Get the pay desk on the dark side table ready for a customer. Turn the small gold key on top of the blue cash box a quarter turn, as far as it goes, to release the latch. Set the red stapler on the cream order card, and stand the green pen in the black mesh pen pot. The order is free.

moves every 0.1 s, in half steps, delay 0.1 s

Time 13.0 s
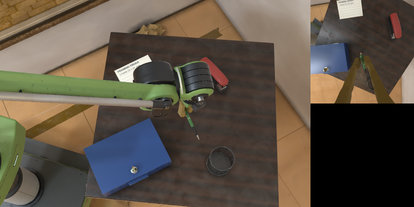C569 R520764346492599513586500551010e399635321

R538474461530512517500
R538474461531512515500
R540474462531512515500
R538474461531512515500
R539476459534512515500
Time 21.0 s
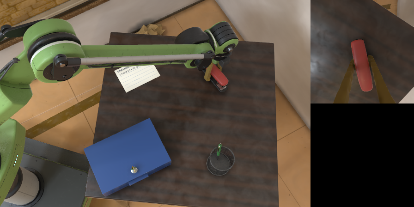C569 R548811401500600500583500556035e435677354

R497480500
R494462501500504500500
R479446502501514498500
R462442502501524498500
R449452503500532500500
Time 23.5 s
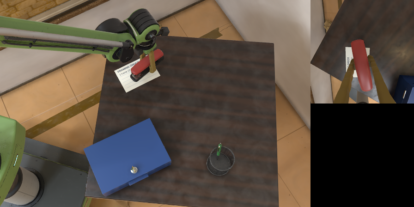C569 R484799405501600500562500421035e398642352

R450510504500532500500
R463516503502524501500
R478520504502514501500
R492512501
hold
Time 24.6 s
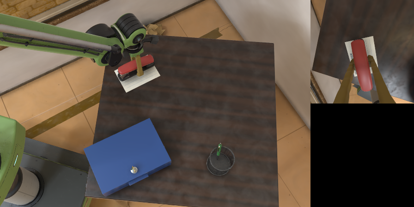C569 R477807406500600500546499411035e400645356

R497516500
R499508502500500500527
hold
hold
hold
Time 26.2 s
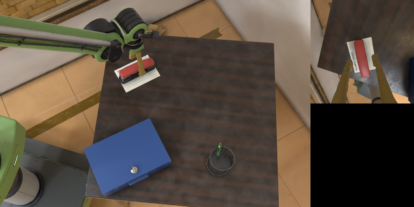C569 R477793405500600500547500412065e390637349

R497424500498500499505
R499442502
R499462502
R497482500
hold
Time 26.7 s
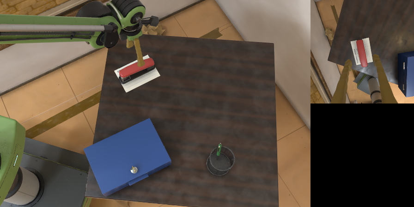C569 R477778405500600499547499412070e383632344

R499498502
hold
hold
hold
hold
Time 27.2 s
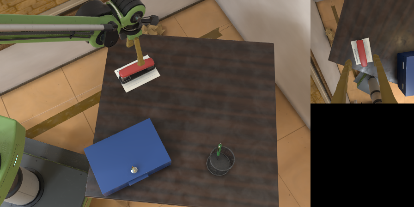C569 R477778405500600499547499412070e383632344

hold
hold
hold
hold
hold
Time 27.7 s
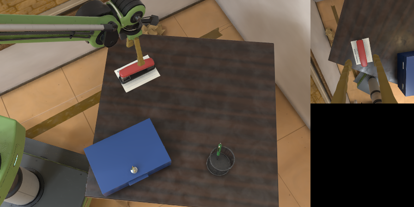C569 R477778405500600499547499412070e383632344

done
